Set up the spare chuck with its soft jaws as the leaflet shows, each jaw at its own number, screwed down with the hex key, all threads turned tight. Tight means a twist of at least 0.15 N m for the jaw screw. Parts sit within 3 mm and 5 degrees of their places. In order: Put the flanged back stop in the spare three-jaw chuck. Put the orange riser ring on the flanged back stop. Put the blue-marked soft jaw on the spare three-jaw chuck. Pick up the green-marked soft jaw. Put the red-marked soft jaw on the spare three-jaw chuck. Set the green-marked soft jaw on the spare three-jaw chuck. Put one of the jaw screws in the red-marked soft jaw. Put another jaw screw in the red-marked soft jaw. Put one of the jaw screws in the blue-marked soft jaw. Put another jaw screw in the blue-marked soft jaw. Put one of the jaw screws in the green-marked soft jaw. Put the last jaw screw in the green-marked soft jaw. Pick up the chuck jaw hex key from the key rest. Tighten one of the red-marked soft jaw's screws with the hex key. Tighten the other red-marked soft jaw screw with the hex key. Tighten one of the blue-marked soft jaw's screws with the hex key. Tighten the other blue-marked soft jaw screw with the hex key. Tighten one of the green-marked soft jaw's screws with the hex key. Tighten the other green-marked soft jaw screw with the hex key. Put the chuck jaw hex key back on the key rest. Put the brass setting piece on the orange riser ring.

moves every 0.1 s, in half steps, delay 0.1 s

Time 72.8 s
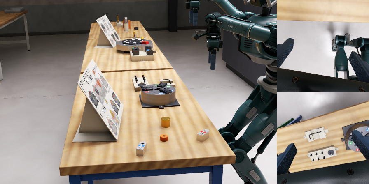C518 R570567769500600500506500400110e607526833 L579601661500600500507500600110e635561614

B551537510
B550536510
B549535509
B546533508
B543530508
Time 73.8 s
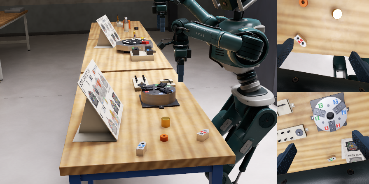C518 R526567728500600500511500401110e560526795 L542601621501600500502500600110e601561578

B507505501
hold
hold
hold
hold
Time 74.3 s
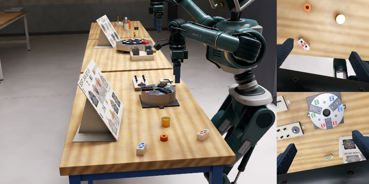C518 R525567727500600500512500401110e558526793 L541601620500600500502500600110e600561576

hold
hold
R497506506500502500460
R486540530500510500460
R471578558500518500460
R464594572500522500460e501544558
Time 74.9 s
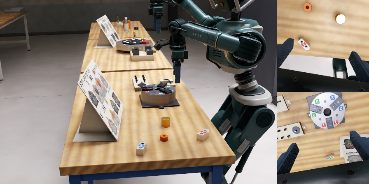C518 R522575733500600500504500400088e557531799 L541601620500600500502500600110e600561576

R464596575500522500462e504544555
R466596572500522500500e505546551
R466596572500524500500
R465594574500524500500
R465594574501522501500
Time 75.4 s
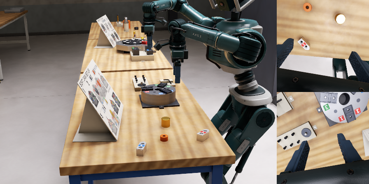C518 R513599751500600499484499401050e559544813 L541601620500600500502500600110e600561576

R465596574501522501500e506544532
R465594571500522500500e501552528
R466594569500522500500e498560526
R469594564501522501500e499550518
R482580540501514501500e496532507
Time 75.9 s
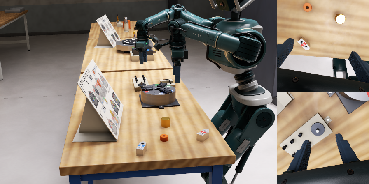C518 R503625771500600499464500407050e559558820 L541601620500600500502500600110e600561576

R492560517e496526504
R499534504e496518502
Re499508501
hold
hold
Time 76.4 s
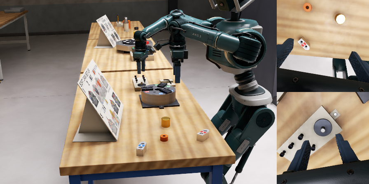C518 R502636774500600500460500408050e558562820 L541601620500600500502500600110e600561576

hold
R497526500500500500484
R497552500
R500562500
R501560499
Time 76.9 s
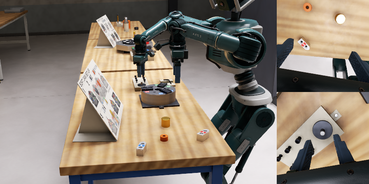C518 R501645774500600500460500408034e556565820 L541601620500600500502500600110e600561576

R501550501e493532499
R500540500
R499526501
R500512500
R500504500
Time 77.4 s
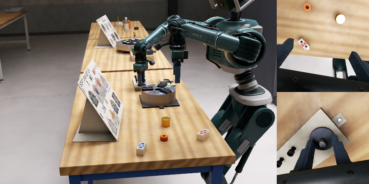C518 R501655774500600500460500408034e555571819 L541601620500600500502500600110e600561576

hold
hold
hold
R500500500500500500466
hold
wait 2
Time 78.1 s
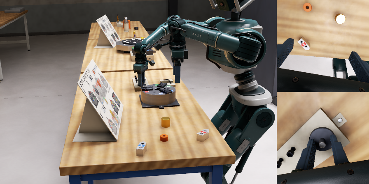C518 R501655774500600500460500408016e555571819 L541601620500600500502500600110e600561576

hold
hold
hold
hold
R500462500
R503424494
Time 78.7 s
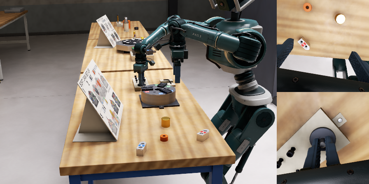C518 R501652775500600500460500408011e555570820 L541601620501600500502500600110e600561576

R512414473
R522426449
R532446421
R541464399e472474466
R545474392e464472453
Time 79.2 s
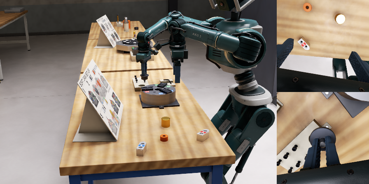C518 R510634755500600500460500408011e553563816 L541601620500600500502500600110e600561576

R546474390e461472445
R547476392e460474439
R546476393e462474432
R543482396e463480428
R540494406e466490428
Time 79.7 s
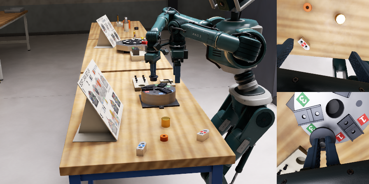C518 R521629729500600500460500408011e543556798 L541601620501600500502500600110e600561576

R526522442e475504450
R509542478e485516478
R501532499
R500510500
hold
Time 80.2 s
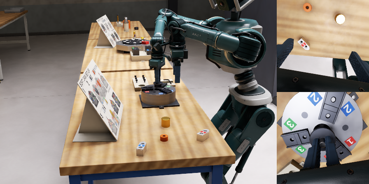C518 R525636721501600500460500408011e539558791 L541601620500600500502500600110e600561576

hold
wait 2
R501502501
R501506501
R501510501
R503510500
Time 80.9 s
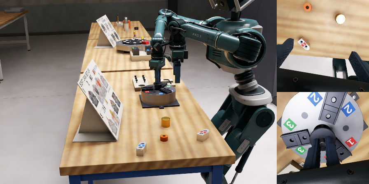C518 R525637721500600500460500408011e538558791 L541601620500600500502500600110e600561576

R503508500
R500508500
R500510500
R500510500
R500508500
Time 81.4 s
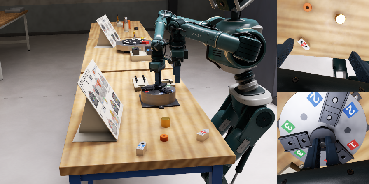C518 R525640721500600500460500408011e538560791 L541601620500600500502500600110e600561576

R500508500
R500510500
R500510500
R500508500
R500508500
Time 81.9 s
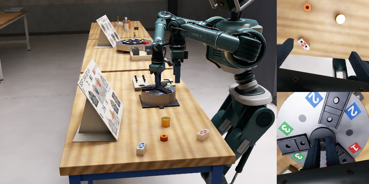C518 R525643721500600500460500408011e537562791 L541601620500600500502500600110e600561576

hold
R500498500
hold
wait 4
R500500500500500500514
R503500500
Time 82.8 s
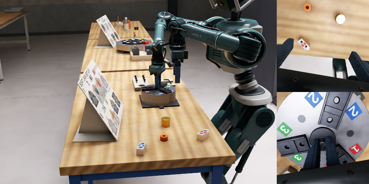C518 R525644721500600500460500408014e537562791 L541601620500600500502500600110e600561576

hold
R500500500
hold
hold
R500462506 L493542480500500500475
R498426517 L484586461
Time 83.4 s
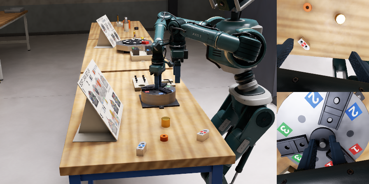C518 R525643722501600500460500408025e538560792 L541602619500600500502500600110e600562576

R492426553 L484602453
R489446593 L482600454
R488458614500500500500e565492598 L482598457
R487464618e571500592 L484598455
R487466618e573510583 L484596455
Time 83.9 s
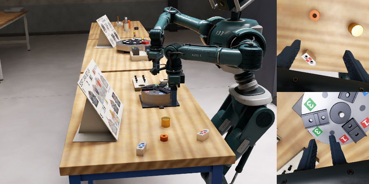C518 R522625746500600499460499408025e553557813 L536632606501600500502500600085e603571574

R487468618e577516579 L486592462
R486468620e575518566 L491576481
R487470612 L497556492
R493482570 L499530499
R497494524 L500510500
